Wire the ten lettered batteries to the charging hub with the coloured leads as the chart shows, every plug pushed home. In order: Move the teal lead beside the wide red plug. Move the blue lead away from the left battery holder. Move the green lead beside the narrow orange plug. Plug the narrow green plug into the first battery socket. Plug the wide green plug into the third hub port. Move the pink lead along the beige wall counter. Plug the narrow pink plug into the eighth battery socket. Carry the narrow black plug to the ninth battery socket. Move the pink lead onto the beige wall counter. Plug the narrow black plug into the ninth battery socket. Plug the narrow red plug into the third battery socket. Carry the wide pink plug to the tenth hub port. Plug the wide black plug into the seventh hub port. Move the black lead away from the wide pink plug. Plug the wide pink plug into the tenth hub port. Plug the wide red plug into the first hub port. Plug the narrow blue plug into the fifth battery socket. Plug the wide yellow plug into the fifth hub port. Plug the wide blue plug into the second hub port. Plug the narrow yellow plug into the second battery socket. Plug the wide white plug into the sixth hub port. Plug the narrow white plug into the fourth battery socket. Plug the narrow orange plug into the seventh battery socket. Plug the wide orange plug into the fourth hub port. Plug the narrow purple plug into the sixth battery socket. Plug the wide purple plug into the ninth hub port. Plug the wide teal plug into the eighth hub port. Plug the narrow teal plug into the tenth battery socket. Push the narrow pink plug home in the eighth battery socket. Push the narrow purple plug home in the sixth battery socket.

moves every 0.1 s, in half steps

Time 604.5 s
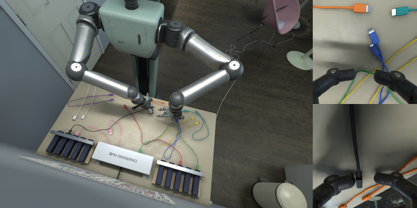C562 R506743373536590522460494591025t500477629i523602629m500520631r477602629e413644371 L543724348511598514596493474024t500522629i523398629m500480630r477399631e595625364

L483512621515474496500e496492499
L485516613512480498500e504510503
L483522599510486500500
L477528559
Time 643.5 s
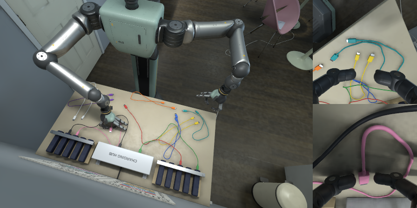C562 R439743329506591458600496506024t500478629i523601631m500520631r477599632e372641385 L600709358480597487558501418024t500522629i523398629m500480630r477398629e619626440

Rr500504496
Rr500504496
Ri500503496
Rt500503500i500502498m500497500
R500500502t500505500i500501499m500495500
Rr500504496
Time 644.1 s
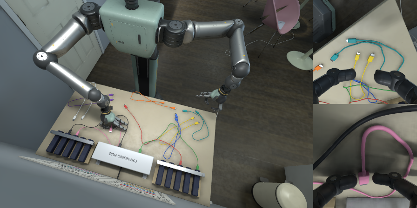C562 R439743329506591458600496506019t500481629i523601630m500517631r477598633e372641385 L600709358480597487558501418024t500522629i523398629m500480630r477398629e619626440

Rt500504500m500495500
Rt500503500m500495500
Rt500503500m500495500
Rt500503500m500495500
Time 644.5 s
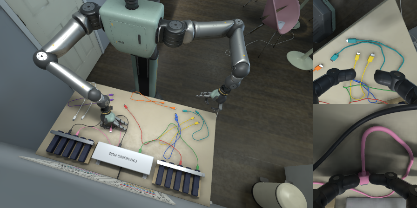C562 R439743329506591458600496506012t500484629i523601631m500513631r477598633e372641385 L600709358480597487558501418024t500522629i523398629m500480630r477398629e619626440

Rt500502498i500501499m500495497r500504497
Ri500499500r500503498
Rt500503498i500499501m500494497r500502499
hold
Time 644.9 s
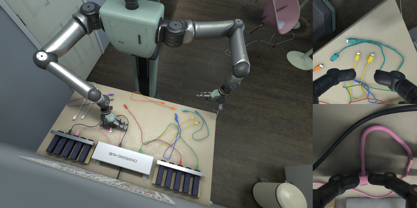C562 R439743329506591458600496506011t500483629i523600631m500512630r477600632e372641385 L600709358480597487558501418024t500522629i523398629m500480630r477398629e619626440

Rt500504498i500499501m500494497r500499501
Rt500505498i500498502m500493497r500497502
hold
Rt500506497i500497503m500491496
Rm500490495r500496503
hold
Rt500508496i500496503m500489494r500496503
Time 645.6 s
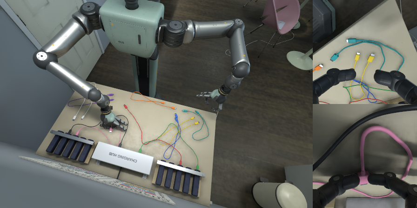C562 R439743329507591458600496506010t500484629i523600632m500511631r477594636e372641385 L600709358480597487558501418024t500522629i523398629m500480630r477398629e619626440

Rm500488494r500497502
Rm500487493r500497502
Rt500509495i500497503m500486492
R496500499
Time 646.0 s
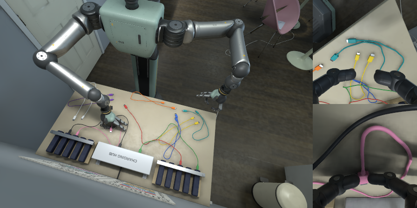C562 R439743329507591458600495506010t500484629i523599633m500511631r477591638e372641385 L600709358480597487558501418024t500522629i523398629m500480630r477398629e619626440

R496498499t500510494m500485491r500498501
Rt500511494i500496503m500484490r500498501
R498496502
R500494502t500512493i500495504m500483489r500498501
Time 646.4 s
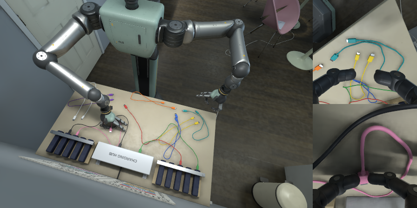C562 R439742329506591458600496506010t500484629i523598633m500512631r477589639e372641385 L600709358480597487558501418024t500522629i523398629m500480630r477398629e619626440

Ri500494505m500482488r500498501
R498496502t500512492i500494505m500481487r500497502
R498496502t500513492r500496503
Ri500495504m500480487r500495503
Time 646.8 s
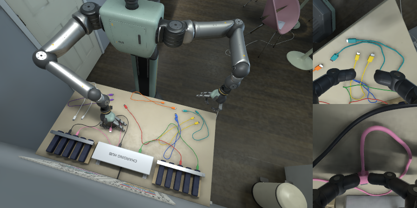C562 R439741329506591458600496506010t500484629i523595636m500512631r477586641e372640385 L600709358480597487558501418024t500522629i523398629m500480630r477398629e619626440

Rt500514491i500495503m500479486r500494503
Ri500495503m500479485
Rm500478485r500496502
Rt500515490m500477484r500498501
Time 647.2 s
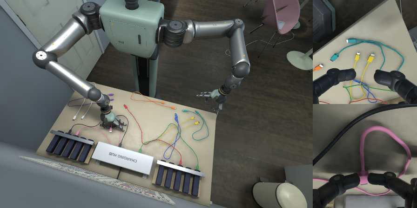C562 R439741329507591458600496506010t500484630i523591638m500511631r477581644e372640385 L600709358480597487558501418024t500522629i523398629m500480630r477398629e619626440

Ri500499501r500500501
Ri500507495r500513492
Ri500511491r500517489
Ri500513489r500517489
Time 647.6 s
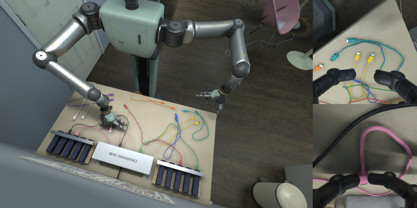C562 R439742329506591458600496506010t500484630i523597634m500511631r477592637e372640385 L600709358480597487558501418024t500522629i523398629m500480630r477398629e619626440

Ri500510491r500514489
Ri500502498
Ri500497502
Ri500495504
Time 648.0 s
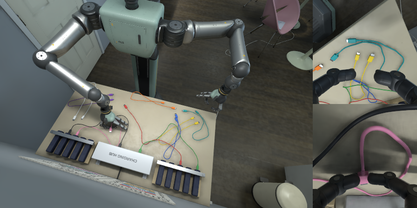C562 R439742329506591458600496506010t500484630i523599632m500511631r477603628e372640385 L600709358480597487558501418024t500522629i523398629m500480630r477398629e619626440

Ri500495504
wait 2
R498484502
R498468502
R500454502e496470497
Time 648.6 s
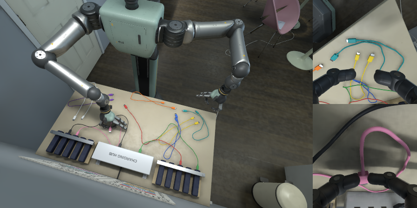C562 R439738329506591458600496506010t500484630i523597634m500511631r477603628e371639385 L600709358480597487558501418024t500522629i523398629m500480630r477398629e619626440

R499446504e496464497
R500454502e498470498
R500468502
R498484502
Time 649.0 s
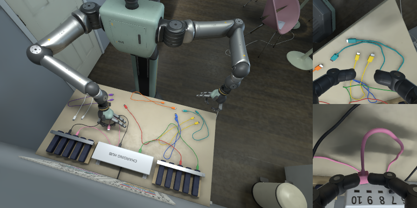C562 R439729329506591458600496506010t500484630i523597634m500511631r477603628e371632385 L600709358480597487558501418024t500522629i523398629m500480630r477398629e619626440

hold
hold
hold
R501500482500508498500
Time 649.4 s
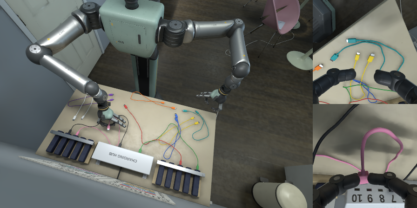C562 R439729328506591458600496505010t500484630i523597634m500511631r477603628e371632385 L600709358480597487558501418024t500522629i523398629m500480630r477398629e619626440

R500502460499516496500
R496514445499528492500
R493524442498538488500
R491522452497530491500
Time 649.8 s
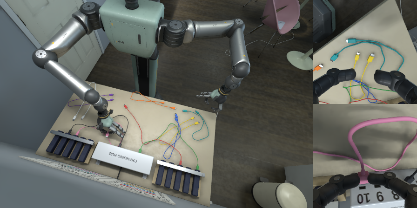C562 R438733316502590457598490483010t500484630i523597634m500511631r477603628e376636382 L600709358480597487558501418024t500522629i523398629m500480630r477398629e619626440

R491514466499514496500
R495506483498506498500
hold
hold
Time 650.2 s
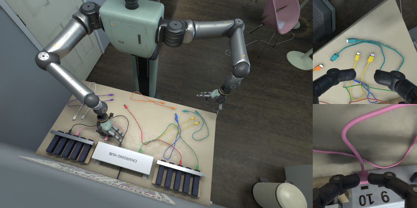C562 R437734313501590456597489479010t500484630i523597634m500511631r477603628e377639381 L600709358480597487558501418024t500522629i523398629m500480630r477398629e619626440

hold
hold
R499498496
R496498489500498500500
R496498487e507494495
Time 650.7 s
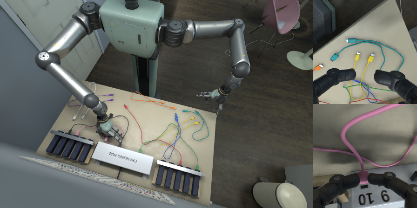C562 R437734311501590456597489480010t500484630i523597634m500511631r477603628e378639381 L600709358480597487558501418024t500522629i523398629m500480630r477398629e619626440

R496498487e507494495
R496498489e509498495
R497498491
R496498487
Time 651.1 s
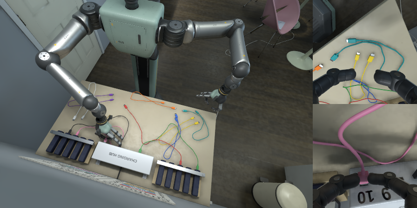C562 R436734309502590456597489480010t500484630i523597634m500511631r477603628e379638380 L600709358480597487558501418024t500522629i523398629m500480630r477398629e619626440

R495496483
R493496479
R492496474
R492496476
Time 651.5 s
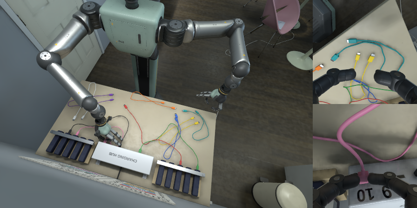C562 R436734307502590457597489480010t500484629i523597634m500511631r477603628e380638380 L600709359480597486558500418024t500522629i523398629m500480630r477398629e619626440

R493496483
hold
hold
R494496485
R496496489
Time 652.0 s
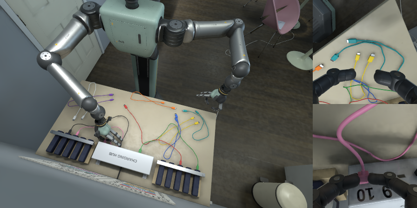C562 R436734306502590457597489481010t500484629i523597634m500512631r477603628e380638380 L600709359480597486558500418024t500522629i523398629m500480630r477398629e619626440

hold
hold
R496496489
hold
Rt500501500i500506495m500493496r500500501 L496496501
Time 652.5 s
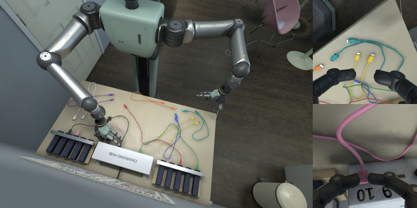C562 R436734306502590457597489480010t500484629i523597634m500511631r477603628e380638380 L600709359480597487558501418024t500522629i523398629m500480630r477398629e619626440

R497496493t500497500i500507494m500507500 L484480502e500478500
R498496500t500493500i500508493m500512500 L463466502498504500500e498458502
Rt500493499i500503497m500514500 L422480506498514502500e498450490
R497496506t500493500i500500501m500507500 L387504511499526504500e501468468
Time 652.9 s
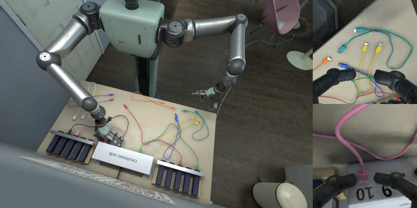C562 R435734306502590456597489480026t500478629i523604628m500522630r477604628e380638380 L588706359479597487552500414024t500522629i523398629m500480630r477398629e619619439

R499484504t500498500m500501500 L375516511499534504500e507494455
R499470504m500498500 L377522509499540506500e507512440
R501452506t500501500 L375524511499546506500e508518424
R500442510t500501500 L373524511501550506500e506524406
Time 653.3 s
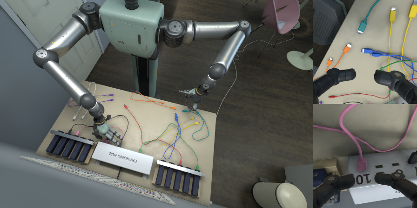C562 R436726307502590456597489480026t500477629i523602630m500521630r477603629e378634380 L561710362473596495523501403024t500522629i523398629m500480630r477398629e620620426

R492442515i500501499 L375522509501552508500e496528392
R475446520500498500500 L371524510503556509500e487538375
R443460540502492500500 L371522508503558507500
R415478564506486501500 L373522511503558507500
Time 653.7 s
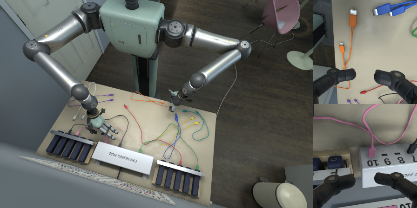C562 R427717313503590457598489484026t500477629i523601630m500521630r477603629e370628385 L534716364469594510479504402024t500522629i523398629m500480630r477398629e617628399

R402486572508482501500e410482569 L373520511503556507500
R400488574508480503500e417478578 L373520511503556507500
R402492574507476505500 L373524511503554505500e398544359
R402492574507474505500 L373524511505552505500
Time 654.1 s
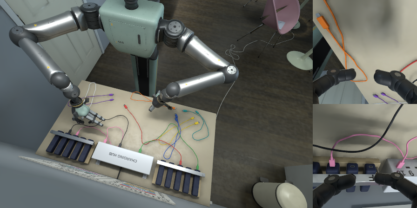C562 R406714330507592463600493500026t500477629i523601630m500521630r477603629e351624403 L507721366473593526441505420024t500522629i523398629m500480630r477398629e599638369

R402490572510472504500 L375520509505548505500
R404492574509472505500 L375522511506546503500
R402492574509472505500 L373522513504542503500e347514414
R402492574509474507500 L373522513502534502500e347502432
